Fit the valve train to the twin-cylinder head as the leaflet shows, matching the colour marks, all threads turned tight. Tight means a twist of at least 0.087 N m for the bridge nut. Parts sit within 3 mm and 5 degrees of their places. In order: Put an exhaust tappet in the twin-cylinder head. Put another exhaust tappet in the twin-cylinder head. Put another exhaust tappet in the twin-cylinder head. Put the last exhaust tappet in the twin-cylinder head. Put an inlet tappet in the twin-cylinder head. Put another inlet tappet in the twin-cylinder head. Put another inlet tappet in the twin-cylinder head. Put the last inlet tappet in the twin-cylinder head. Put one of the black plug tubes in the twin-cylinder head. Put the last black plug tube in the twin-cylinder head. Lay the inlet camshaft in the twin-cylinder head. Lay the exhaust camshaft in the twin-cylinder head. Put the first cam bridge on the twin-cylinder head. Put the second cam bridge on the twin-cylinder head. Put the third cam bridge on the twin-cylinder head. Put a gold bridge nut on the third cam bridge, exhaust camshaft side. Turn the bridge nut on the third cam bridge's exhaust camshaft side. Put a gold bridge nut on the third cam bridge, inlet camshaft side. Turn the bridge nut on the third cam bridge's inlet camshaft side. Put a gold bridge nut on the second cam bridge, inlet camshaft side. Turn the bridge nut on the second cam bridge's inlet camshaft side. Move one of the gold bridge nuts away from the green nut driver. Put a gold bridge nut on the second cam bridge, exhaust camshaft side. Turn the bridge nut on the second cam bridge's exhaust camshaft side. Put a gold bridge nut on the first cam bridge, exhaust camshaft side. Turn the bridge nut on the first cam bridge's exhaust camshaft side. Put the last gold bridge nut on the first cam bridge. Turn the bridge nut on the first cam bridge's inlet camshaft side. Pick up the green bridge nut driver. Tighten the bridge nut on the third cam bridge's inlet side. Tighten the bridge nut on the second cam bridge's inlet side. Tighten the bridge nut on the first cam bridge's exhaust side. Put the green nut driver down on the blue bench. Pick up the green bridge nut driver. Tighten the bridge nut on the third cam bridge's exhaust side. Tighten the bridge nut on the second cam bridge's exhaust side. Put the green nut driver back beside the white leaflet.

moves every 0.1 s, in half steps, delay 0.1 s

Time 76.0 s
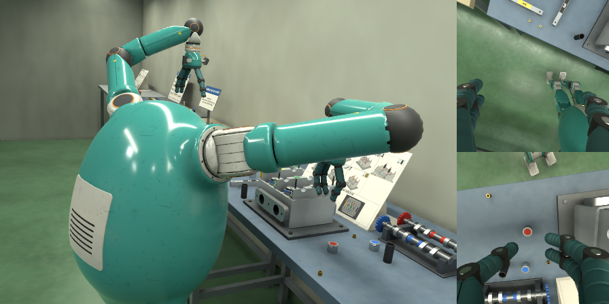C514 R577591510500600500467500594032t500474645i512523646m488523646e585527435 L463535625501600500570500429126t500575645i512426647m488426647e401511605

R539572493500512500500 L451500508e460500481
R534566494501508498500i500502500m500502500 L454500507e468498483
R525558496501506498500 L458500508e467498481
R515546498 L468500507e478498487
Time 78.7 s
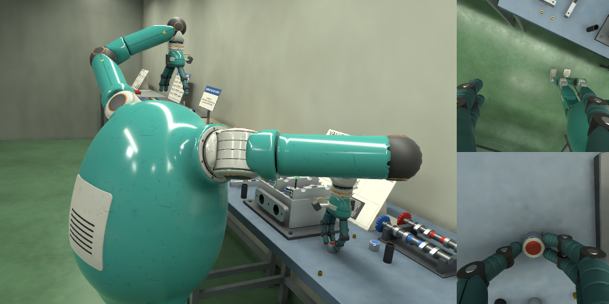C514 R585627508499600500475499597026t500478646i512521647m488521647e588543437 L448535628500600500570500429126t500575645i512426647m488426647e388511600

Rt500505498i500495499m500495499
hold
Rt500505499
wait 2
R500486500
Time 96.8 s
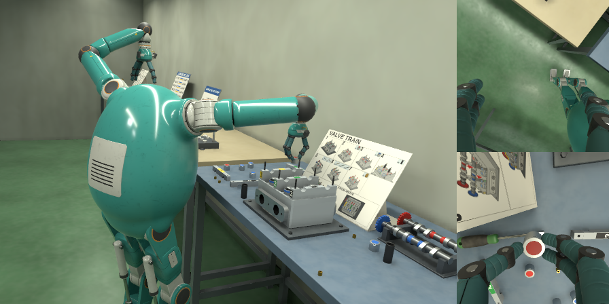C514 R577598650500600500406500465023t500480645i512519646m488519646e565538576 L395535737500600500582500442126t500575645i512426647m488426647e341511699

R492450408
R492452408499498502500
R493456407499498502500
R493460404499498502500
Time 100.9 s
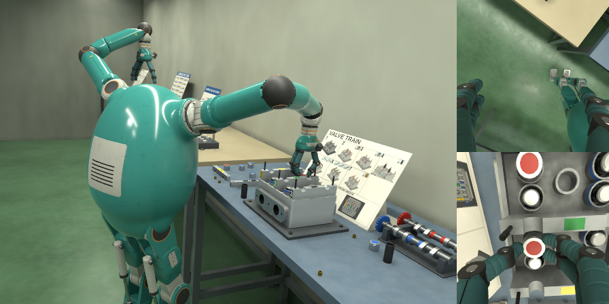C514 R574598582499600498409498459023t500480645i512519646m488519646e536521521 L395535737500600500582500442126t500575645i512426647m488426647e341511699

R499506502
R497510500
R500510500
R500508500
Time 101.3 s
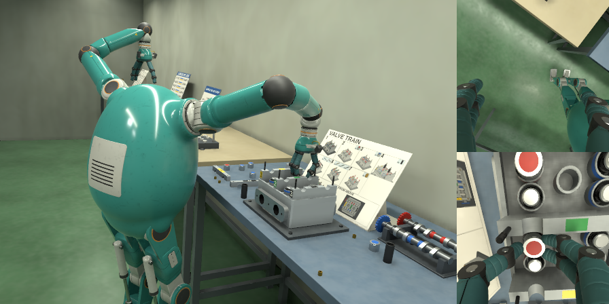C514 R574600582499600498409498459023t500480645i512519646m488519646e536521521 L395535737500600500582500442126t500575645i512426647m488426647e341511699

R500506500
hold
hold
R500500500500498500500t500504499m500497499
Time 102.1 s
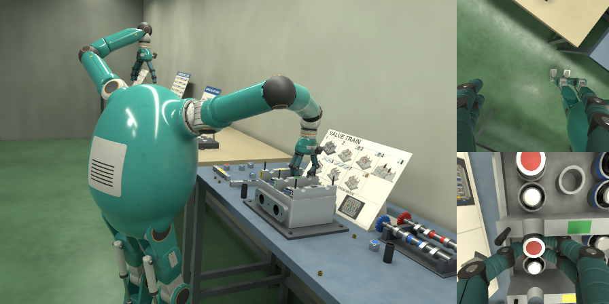C514 R574601582499600498410498457025t500478645i512520647m488520647e536521521 L395535737500600500582500442126t500575645i512426647m488426647e341511699

R500456503t500501500i500500499m500500499
R498436517500498500500t500496500i500505500m500505500
R499428538t500495500i500505500m500505500
R498448567500498500500
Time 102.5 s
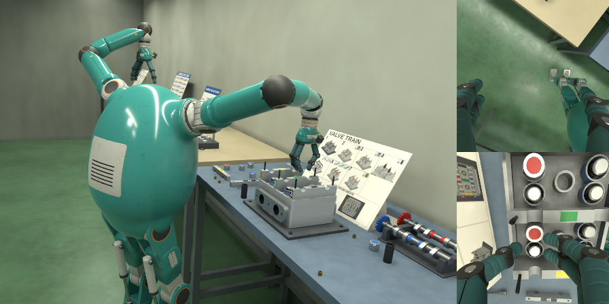C514 R574589585500600498410499455030t500476645i512523646m488523646e536521521 L395535737500600500582500442126t500575645i512426647m488426647e341511699

R497472590i500503500
R498492601500496500500
R498502604
R498510601502496501500
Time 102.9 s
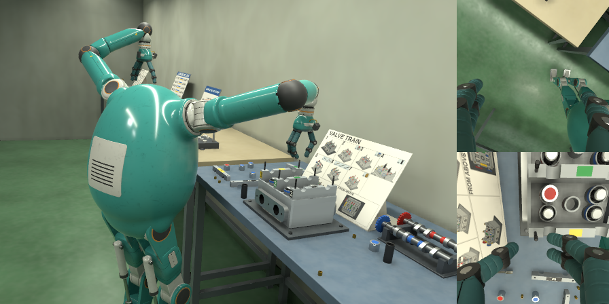C514 R573584604500600498412499453037t500472645i512527646m488526646e547524532 L395535737500600500582500442126t500575645i512426647m488426647e341511699

R498514598
R496518600501496498500e544518587
R498522598501496498500e535516585
R498524598501496498500e529518589
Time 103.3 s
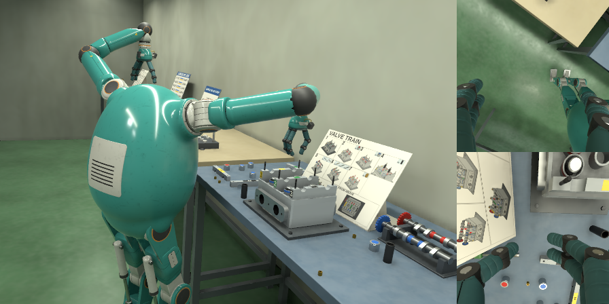C514 R572587627500600498413499451038t500472645i512527646m488526646e558529550 L395535737500600500582500442126t500575645i512426647m488426647e341511699

R497528595501496498500
R498528598503496500500
R497530595
R497534595501496498500
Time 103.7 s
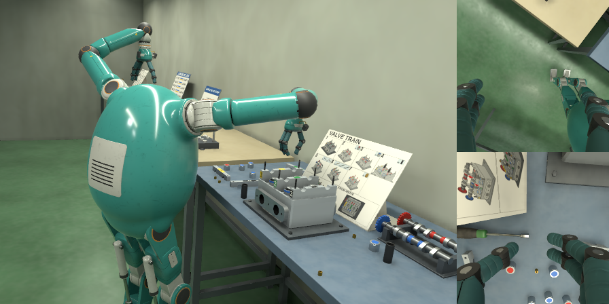C514 R571594648499600499414499449038t500472645i512527646m488526646e564534571 L395535737500600500582500442126t500575645i512426647m488426647e341511699

R497536595501496498500
R497538592501496498500
R497542592501496498500e486524590
R497546590501496498500e478526590
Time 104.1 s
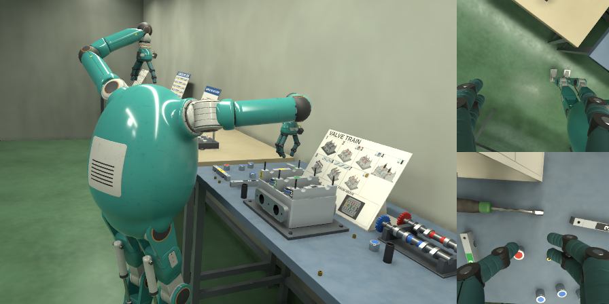C514 R570602669500600499416499446038t500472645i512527646m488526646e564540592 L395535737500600500582500442126t500575645i512426647m488426647e341511699

R498550585e475530584
R498554570501498498500e474532570
R498556554
R501544530
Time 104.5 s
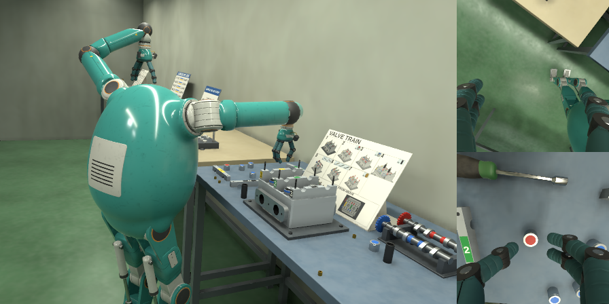C514 R570614686500600499417499444038t500472645i512527646m488526646e559547611 L395535737500600500582500442126t500575645i512426647m488426647e341512699

R501538508
R501520498
R500506500
hold
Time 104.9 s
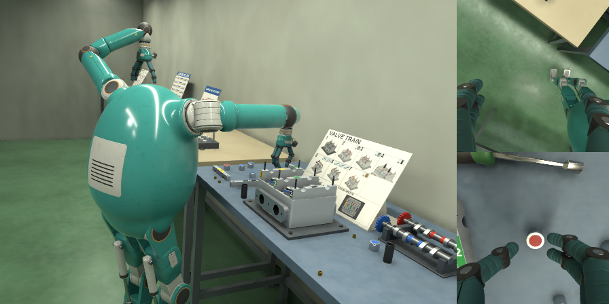C514 R570620688500600499417500444038t500472645i512527646m488526646e556552615 L395535737500600500582500442126t500575645i512426647m488426647e341511699

hold
R496516499
R493532499502498501500
R494534500
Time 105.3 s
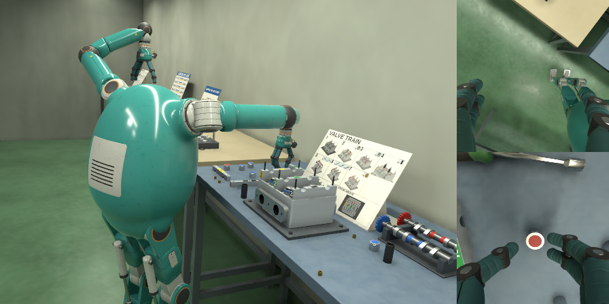C514 R569622688500600500417500444038t500472645i512527646m488526646e556552615 L395535737500600500582500442126t500575645i512426647m488426647e341511699

R499526502
R500514500
R500506500
hold
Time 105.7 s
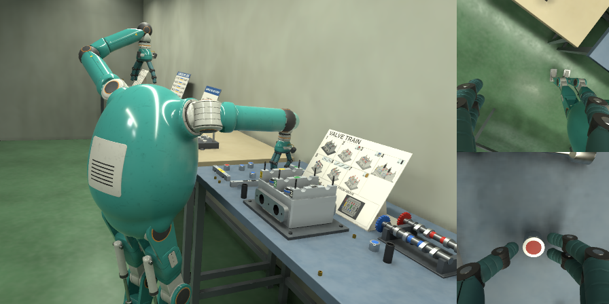C514 R569627688500600500417500444038t500472645i512527646m488526646e556555615 L395535737500600500582500442126t500575645i512426647m488426647e341511699

Rt500504500i500496500m500496500
Rt500507500i500493500m500494500
Rt500503500i500497500m500498500
Rt500502500i500498500m500498500
Rt500504500i500495500m500496500
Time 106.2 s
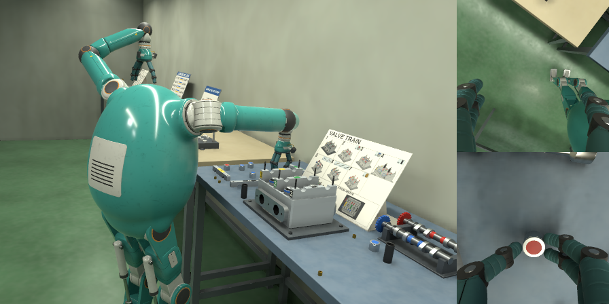C514 R569627688500600500417500444029t500477645i512522646m488523646e556555615 L395535737500600500582500442126t500575645i512426647m488426647e341511699

Ri500495500
Rt500504500i500495500m500496500
Rt500501500i500499500m500500499
Rt500504498i500497498m500498499
Rt500505498
Rt500506498i500495498m500496499
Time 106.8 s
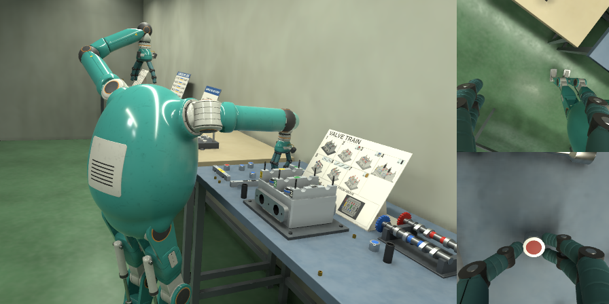C514 R569627688500600500417500444024t500479646i512520647m488520646e556555615 L395535737500600500582500442126t500575645i512426647m488426647e341511699

Ri500495499
hold
hold
R498482499
R500464494
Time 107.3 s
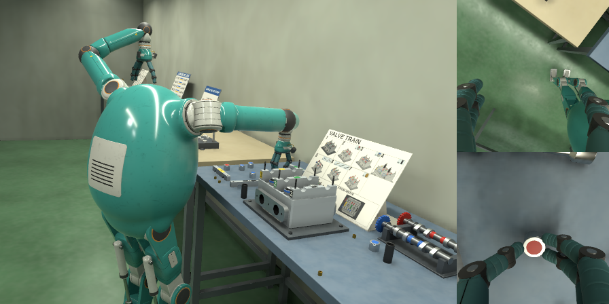C514 R569627688500600500417500444023t500480645i512520646m488519646e556555615 L395535737500600500582500442126t500575645i512426647m488426647e341511699

R502444483
R503434466500502500500e518458460
R506430447e524452441
R506432431499502502500
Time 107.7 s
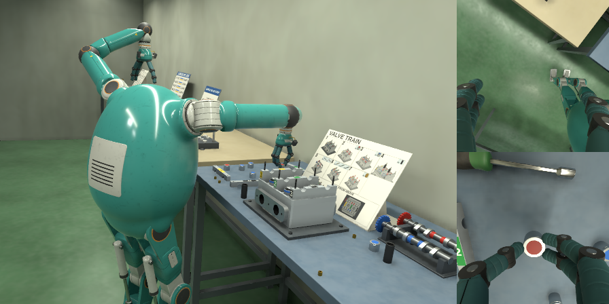C514 R569616684500600501417500444023t500480645i512520646m488519646e559549610 L395535737500600500582500442126t500575645i512426647m488426647e341511699

R507440421499504502500
R508442417500504500500
R506446413499504502500
R507450411499504502500
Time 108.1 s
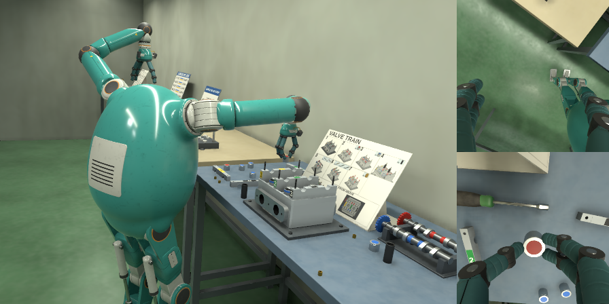C514 R571602668500600501416501446023t500480645i512520646m488519646e564540592 L395535737500600500582500442126t500575645i512426647m488426647e341511699

R509454410499504502500
R507456409499504502500
R509460407499504502500
R507462406499504502500
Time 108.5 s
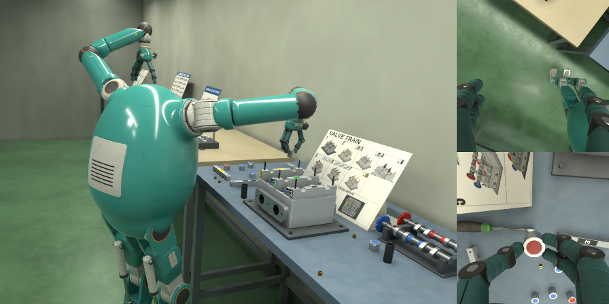C514 R573591648500600500414500449023t500480645i512520647m488519646e564534573 L395535737500600500582500442126t500575645i512426647m488426647e341511699

R508464404497504500500
R510466406498504499500
R508468404500504500500
R508472402499504502500
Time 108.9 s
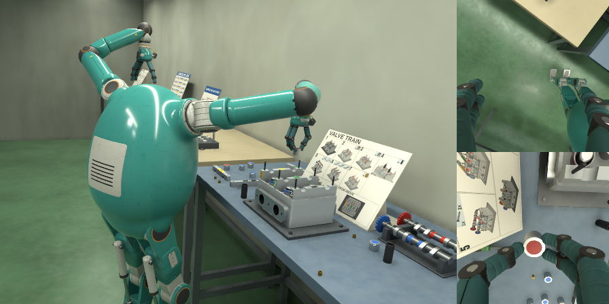C514 R575583627500600500412500452023t500480645i512520647m488519646e559529553 L395535737500600500582500442126t500575645i512426647m488426647e341511699

R508476402499504502500
R510478403
R509482400500504500500
R508488402499504502500e444488433
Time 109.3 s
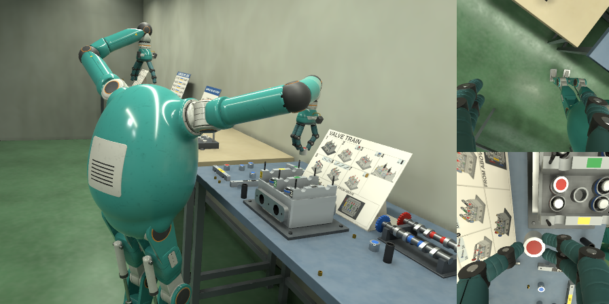C514 R577578605500600500411500454023t500480645i512520647m488519646e549524535 L395535737500600500582500442126t500575645i512426647m488426647e341511699

R508494402499504502500e444492439
R508504402500504500500e443494443
R510520403498504499500
R509536410497504500500
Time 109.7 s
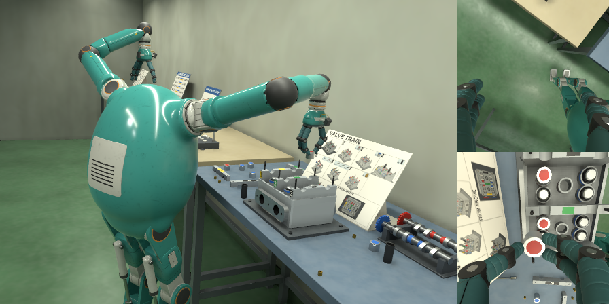C514 R579576583500600500410500457023t500480645i512520647m488519646e536522521 L395535737501600500582500442126t500575645i512426647m488426647e341511699

R505552436
R504560461
R503552481
R502538494
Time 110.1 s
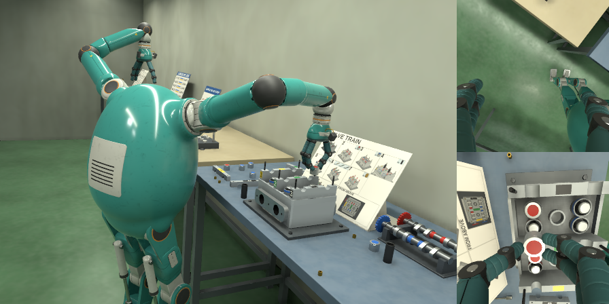C514 R581587568500600499409499458023t500480645i512520647m488519646e528521515 L395535737500600500582500442126t500575645i512426647m488426647e341511699

R500520500
hold
hold
hold
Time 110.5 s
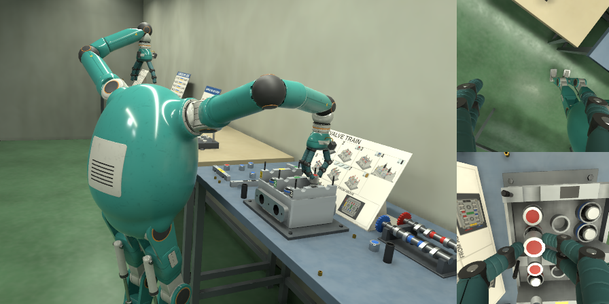C514 R581592567500600499409499458023t500480645i512520647m488519646e529521515 L395535737500600500582500442126t500575645i512426647m488426647e341511699

R500500500500502500500
R500502500
R500506500500502500500
R500510503500502500500
R500512503
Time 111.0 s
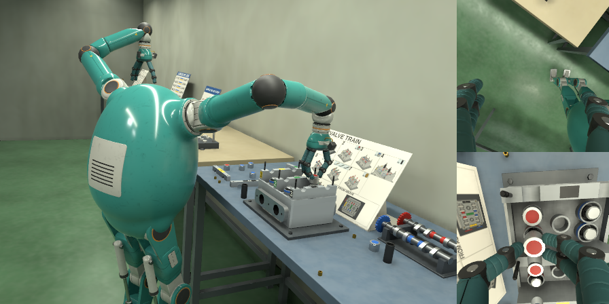C514 R581593567500600499409499459023t500480645i512520647m488519646e529521515 L395535737500600500582500442126t500575645i512426647m488426647e341511699

R500512500
R500510500
R501510498
R501510498
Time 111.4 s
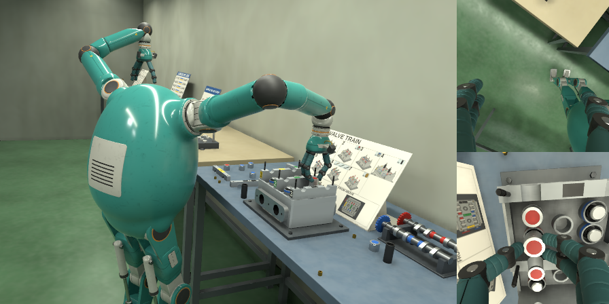C514 R581596568500600499408499460023t500480645i512520647m488519646e529521516 L395535737500600500582500442126t500575645i512426647m488426647e341511699

hold
R502502501
R500502503
hold
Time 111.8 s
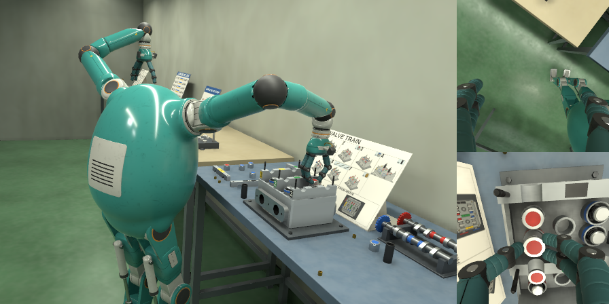C514 R581597568500600499408499460023t500480645i512520647m488519646e530521516 L395535737500600500582500442126t500575645i512426647m488426647e341511699

R497502500
R497502500
R498502499
R500502497
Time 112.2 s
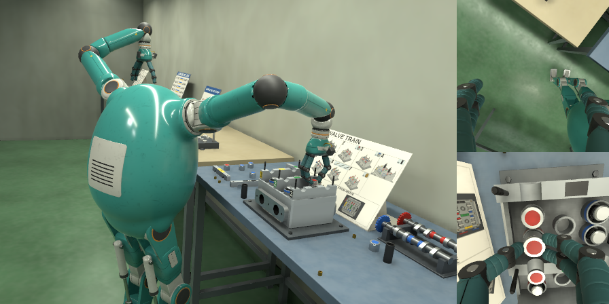C514 R581597568500600499408499460023t500480645i512520647m488519646e530521516 L395535737500600500582500442126t500575645i512426647m488426647e341511699

hold
R501500498
R503500500i500494498m500498500
R503502503
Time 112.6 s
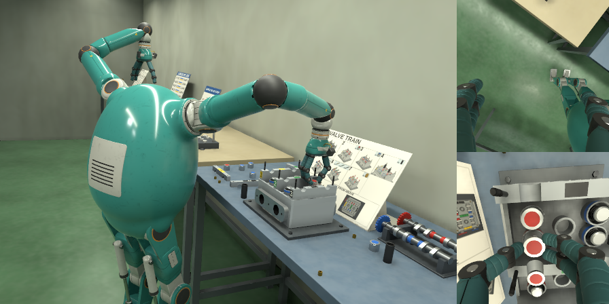C514 R581598567500600499408499460023t500480645i512520647m488519646e529521516 L395535737500600500582500442126t500575645i512426647m488426647e341511699

R502504501
R500508500
R497510500
R500510500
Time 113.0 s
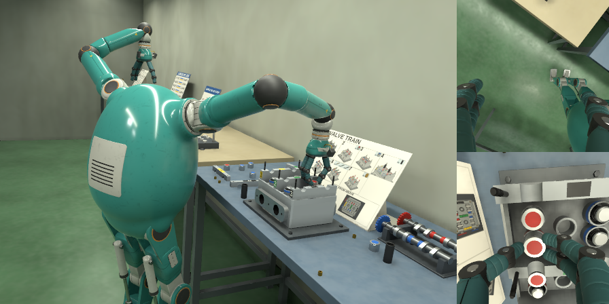C514 R581599568500600499408499460023t500480645i512520646m488520646e530521516 L395535737500600500582500442126t500575645i512426647m488426647e341511699

R500508500
R500506500
hold
hold
